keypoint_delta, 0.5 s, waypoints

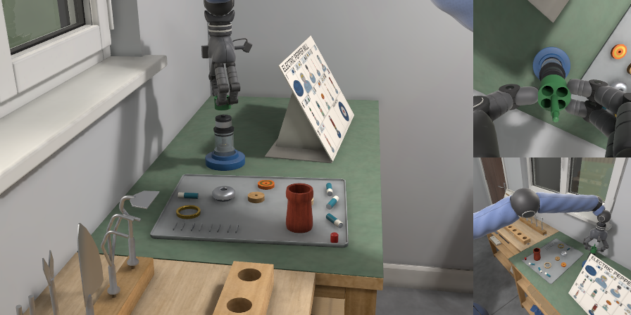R -52 472 1572, -1 100 -3, 28 -3 -96, 35, tips 0 -28 157, 15 29 160, -15 29 160. Base. Camera 647, -1 37 93, 100 3 0

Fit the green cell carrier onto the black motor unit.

R500516500504500486496500514t500514495i500486495m500488494 B500500500
